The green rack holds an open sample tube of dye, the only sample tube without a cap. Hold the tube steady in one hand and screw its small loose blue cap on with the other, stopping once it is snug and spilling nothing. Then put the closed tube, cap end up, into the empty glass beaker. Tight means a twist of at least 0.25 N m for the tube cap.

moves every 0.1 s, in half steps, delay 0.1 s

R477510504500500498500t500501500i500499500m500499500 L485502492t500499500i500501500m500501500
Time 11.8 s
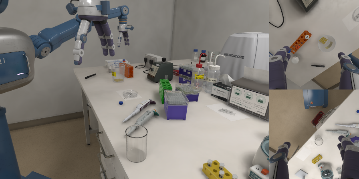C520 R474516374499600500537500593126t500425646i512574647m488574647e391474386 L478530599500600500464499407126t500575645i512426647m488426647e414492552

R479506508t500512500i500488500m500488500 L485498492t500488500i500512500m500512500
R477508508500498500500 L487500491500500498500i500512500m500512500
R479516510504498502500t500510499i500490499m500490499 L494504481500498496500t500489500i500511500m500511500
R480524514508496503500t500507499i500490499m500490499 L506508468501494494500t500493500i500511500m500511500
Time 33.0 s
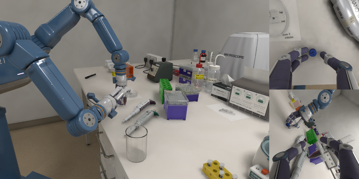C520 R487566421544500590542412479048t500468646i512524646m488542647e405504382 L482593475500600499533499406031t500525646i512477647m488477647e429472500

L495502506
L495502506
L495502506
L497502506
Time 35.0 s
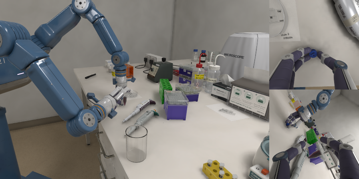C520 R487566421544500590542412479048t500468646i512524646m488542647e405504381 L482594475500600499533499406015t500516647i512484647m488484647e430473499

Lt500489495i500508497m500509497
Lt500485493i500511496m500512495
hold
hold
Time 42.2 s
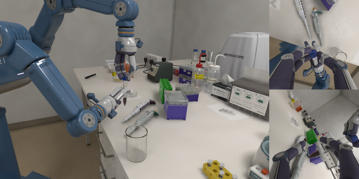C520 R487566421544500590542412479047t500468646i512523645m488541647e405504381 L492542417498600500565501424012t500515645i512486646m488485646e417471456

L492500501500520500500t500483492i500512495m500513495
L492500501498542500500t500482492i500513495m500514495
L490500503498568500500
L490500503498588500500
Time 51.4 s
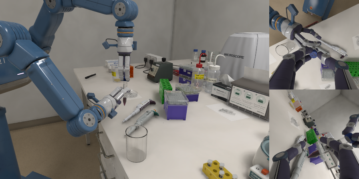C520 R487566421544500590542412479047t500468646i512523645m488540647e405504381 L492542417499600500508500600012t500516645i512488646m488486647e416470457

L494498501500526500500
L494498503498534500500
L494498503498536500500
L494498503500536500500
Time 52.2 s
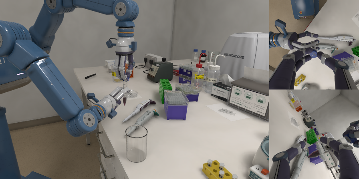C520 R487566421544500590542412479047t500468646i512523645m488540647e405504382 L492542417498600501554500584012t500516645i512488646m488486647e417471457

L492498503498528500500t500480490i500515493m500517492
L494498501500528500500t500477489i500517493m500519491
L494498501500528500500i500516493
L494498501500528500500
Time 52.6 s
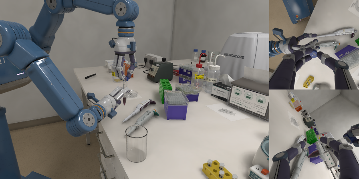C520 R487566421544500590542412479048t500468646i512523645m488541647e405503382 L492542417498600500570501571011t500516645i512488646m488487646e417471457

L492498501500522500500t500478489
L492498503500516500500
L492498503498512498500
L492498503498512498500
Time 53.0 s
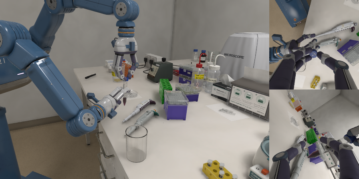C520 R487566421545500590542411479047t500468646i512523645m488540647e405503382 L492542417498600500578501562011t500516645i512487646m488487646e417471457

L492498501500512500500
L492498501500510500500
L494500501500510500500
L494498501500512500500
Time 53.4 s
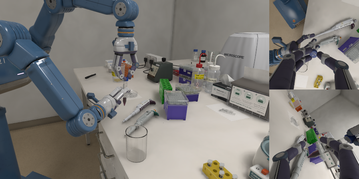C520 R487566421545500590542411479047t500468646i512523645m488540647e405503382 L492542417499600500582501558011t500516645i512488646m488487646e417471457

L492498503500512500500
L492498503500510500500
L492498503500510500500i500518492m500517492
L492500501500512500500
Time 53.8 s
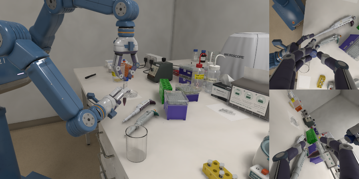C520 R487566421545500589542411479047t500468646i512523645m488540647e405503382 L492542417498600501586501552011t500515645i512487646m488487646e417471457

L492500501498512500500
L492500501498512500500
L494498503500512500500
L492498503500512500500
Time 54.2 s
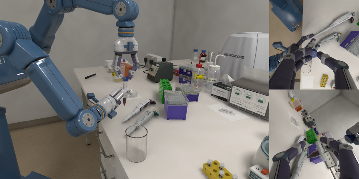C520 R487566421545500589542411479047t500468646i512523645m488540647e405503382 L492542417498600500590501545011t500516645i512487646m488488646e417471457

L492500501500510500500
L492498501500512500500
L492498503500512500500
L492500503498512500500
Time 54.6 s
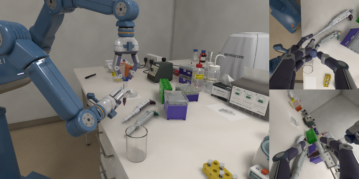C520 R487566421545500589542411479047t500468646i512523645m488540647e405503382 L492542417499600501592501538011t500515645i512487646m488488646e417471457

L492500501498512500500
L492498501500510500500i500519491m500515494
L492500501500510500500
L492500501500512500500
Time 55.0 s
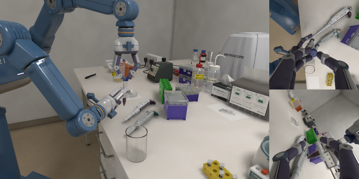C520 R487566421545500589541411479047t500468646i512523645m488540647e405503382 L492542417499600500594501533010t500515644i512487646m488489646e417471457

L492500503500518502500
L492500503498526502500t500479490i500521490
L492500503498522500500
L492500503500516500500
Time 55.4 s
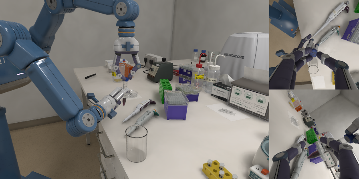C520 R487566421545500589542411479047t500468646i512523645m488540647e405503382 L493542417499600500598501519010t500515644i512486647m488489646e417471457

R494496503500500500500 L492498503500498500500
hold
R494496503
hold
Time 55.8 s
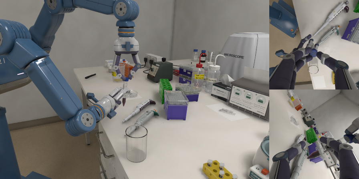C520 R487566421546500589541411479047t500468646i512523645m488540647e405503382 L492542417499600500598501521010t500515644i512487647m488489646e417471457

hold
hold
L492498501500508500500
L492498501500514500500
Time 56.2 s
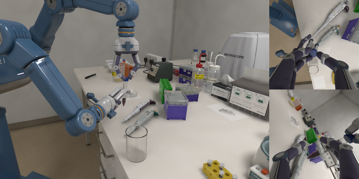C520 R487566421546500589541411479047t500468646i512523645m488540646e405503382 L492542417499600500598501519010t500515644i512486647m488489646e417471457

L492500503500518500500
L492500503498516500500
L492498503498510500500
L492498503500506500500
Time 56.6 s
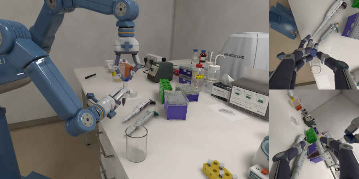C520 R487566421546500589541411479047t500468646i512523645m488539646e405503382 L493542417499600500599501511010t500515644i512486647m488490646e417471457

hold
hold
Li500522489m500512494
Lt500485493i500514494
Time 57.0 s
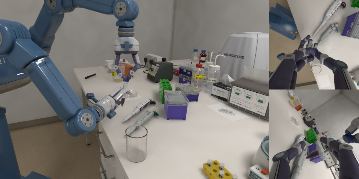C520 R487566421546500589541411479046t500468646i512523645m488537647e405503382 L493542417499600500600501510002t500511643i512489646m488495644e417471457

Lt500483492i500515494m500508496
Lt500482491i500516493m500508495
Rm500462488
hold
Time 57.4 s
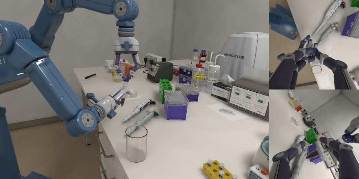C520 R487566421545500589541411479045t500468646i512522645m488536647e405503382 L493542417499600500600501509002t500511643i512489646m488496643e417471457

hold
hold
hold
hold
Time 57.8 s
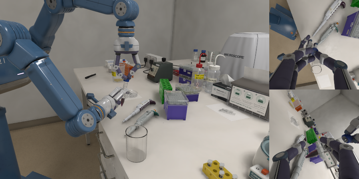C520 R487566421545500589541411479045t500468646i512523645m488535647e405503382 L493542417499600500600501509002t500511643i512489646m488496643e417471457

hold
hold
Lm500503499
hold
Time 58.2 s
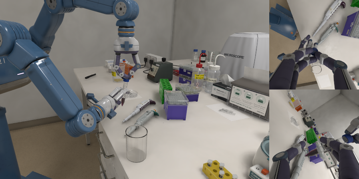C520 R487566421545500589541411479045t500468646i512523645m488536647e405503382 L493542417499600500600501509000t500511643i512488646m488502640e417471457

hold
hold
hold
hold
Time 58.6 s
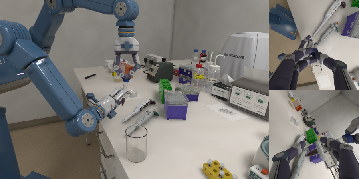C520 R487566421545500589541411479045t500468646i512523645m488536647e405503382 L493542417499600500600501509000t500511643i512489646m488502640e417471457

hold
hold
Lt500487493i500505498
Lt500488493
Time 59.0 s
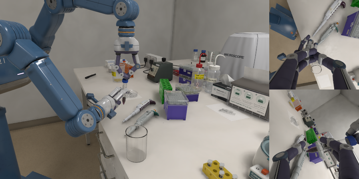C520 R487566421545500589541411479045t500468646i512523645m488537647e405503382 L493542417499600500600501509000t500506641i512499642m488500641e417471457

Lt500509504i500496505m500494506
hold
Li500498504m500495505
Lt500497500i500501500m500497502
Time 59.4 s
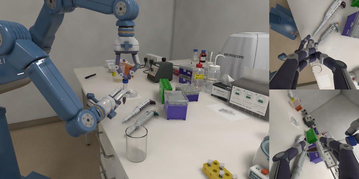C520 R487566421545500589542412479045t500468646i512522645m488537648e405503382 L492542417499600500600501509000t500513645i512495646m488499644e417471457

Lt500486494i500509495m500504498
Lt500477489i500515491m500511494
Lt500480489i500514492m500511494
Lm500511495
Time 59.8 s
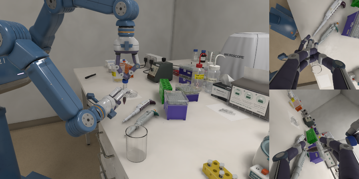C520 R487566421545500589541411479045t500468646i512522645m488537648e405503382 L493542417499600500600501509000t500506643i512500643m488500643e417471457

hold
hold
hold
hold
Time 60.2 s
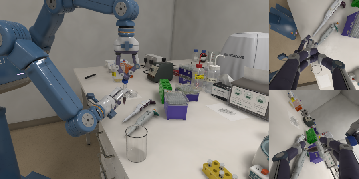C520 R487566421545500589541411479045t500468646i512522645m488537648e405503382 L493542417499600500600501509000t500506643i512501643m488501643e417471457

hold
hold
hold
hold
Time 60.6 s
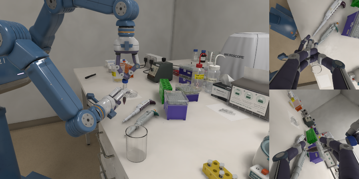C520 R487566421545500589541411479045t500468646i512522645m488537648e405503382 L493542417499600500600501509000t500506643i512501643m488501643e417471457

hold
L492498503t500486493i500508496m500507496
L492494503t500499498i500495500m500495500
L492490503t500513502i500485502m500485502
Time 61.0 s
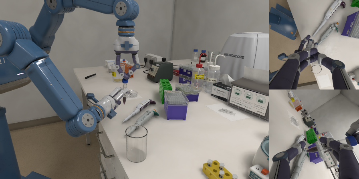C520 R487566421545500589541411479045t500468646i512522645m488537648e405503382 L493542417499600500600501509000t500506643i512500644m488501643e417471457

L492488501t500518503i500479503m500479503
R496498504498498500500 Li500480503m500480503
R496498500492500499500 L490496501
R496498496486500496500 Lt500504500
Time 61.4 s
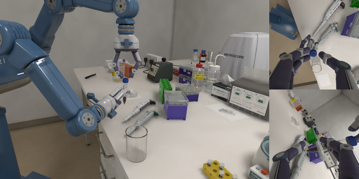C520 R487566421545501589541411480046t500468646i512523645m488537648e405503382 L492540417499600500600501509025t500522645i512480646m488480646e417471457

R497498494480500496500 L492498501500500498500i500498500
R499498494478500496500 Lt500501500
R499498494478500496500 L492498501
R498496496484500496500
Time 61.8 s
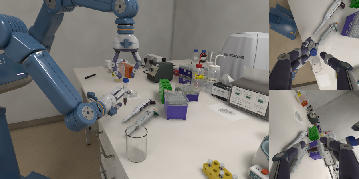C520 R488567418546514588538407496046t500468646i512523645m488537648e403498382 L492540417499600500600500510031t500525645i512477647m488476646e417471457

R496496500490498499500
R496496502
hold
R494498503500500500500
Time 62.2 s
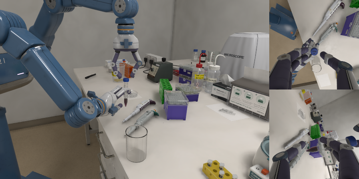C520 R488567418545518587537407500046t500468646i512523645m488537648e403497382 L492540417499600500600501510031t500525645i512477647m488476646e417471457

hold
hold
hold
hold
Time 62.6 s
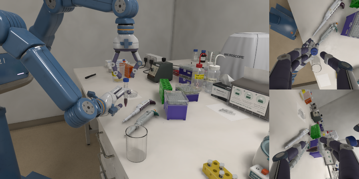C520 R488567418545518587537407500046t500468646i512523645m488537648e403496382 L492540417499600500600501510031t500525645i512477647m488476646e417471457

hold
hold
hold
hold
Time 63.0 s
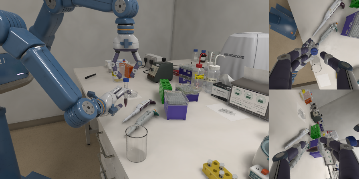C520 R488567418545518587537407500046t500468646i512523645m488537648e403497382 L492540417499600500600501510031t500525645i512477647m488476646e417471457

hold
L494504501t500495500i500505500m500505500
L494510501
L494516503t500495500i500505500
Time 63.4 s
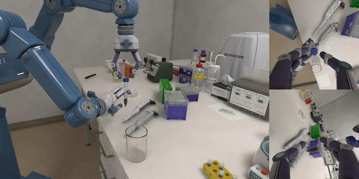C520 R488567418545518587537407500046t500468646i512523645m488537648e403497382 L493541417499600500600501510025t500521645i512480647m488479646e417471456

L494518503t500495500i500505500m500505500
L494512501t500495500i500505500m500505500
L494504501t500495500i500505500m500505500
Lt500501500i500505500m500505500
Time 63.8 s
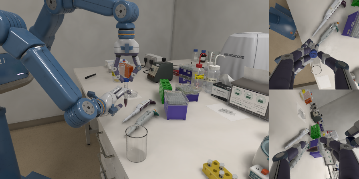C520 R488567418545518587537407500045t500468646i512523645m488537648e403497382 L493544417499600500600501510016t500517646i512484647m488484647e417472456

Lt500497499i500503499m500502499
Lt500491497i500506498m500505498
Lt500485494i500509496m500508496
Lt500485494i500510496m500509497
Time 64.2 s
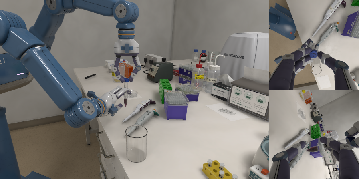C520 R488567418545518587537407500046t500468646i512523645m488537648e403497382 L493544417499600500600501510013t500516645i512486647m488485646e417472456

Li500511495m500510496
hold
Li500511496
hold
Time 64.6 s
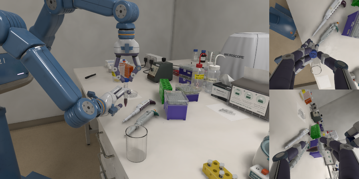C520 R488567418545518587537407500046t500468646i512523645m488537648e403497382 L493544417499600500600501510012t500515645i512486646m488486646e417472456

hold
hold
Rt500499500i500501503m500512501
Ri500494502m500517500
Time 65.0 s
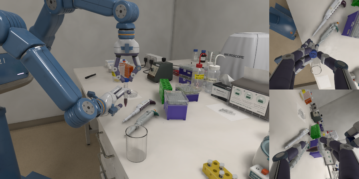C520 R488567418545518587537407500047t500467646i512522644m488540648e403497382 L493544417499600500600501510012t500515645i512486647m488485646e417472456

Rm500518499
Rm500518498
Ri500497501m500518497
Ri500497500m500509498
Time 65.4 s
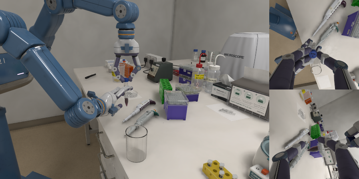C520 R488567418545518587537407500054t500467646i512517647m488559648e403497382 L493544417499600500600501510012t500514645i512485647m488485646e417472456

Rm500496500
Rm500492501
Rm500491501
Rm500494500
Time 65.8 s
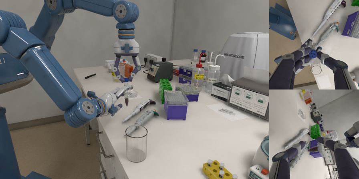C520 R488567418545518587537407500053t500467646i512514647m488558647e403496382 L493544417499600500600501510012t500514645i512485647m488485646e417472456

hold
hold
Rm500498499
hold
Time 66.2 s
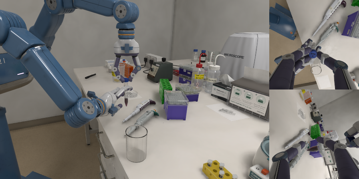C520 R488567418545518587537407500051t500467646i512514647m488555647e403496382 L493544417499600500600501510012t500515645i512485647m488485646e417472456

hold
hold
Rm500500501
Rm500501501
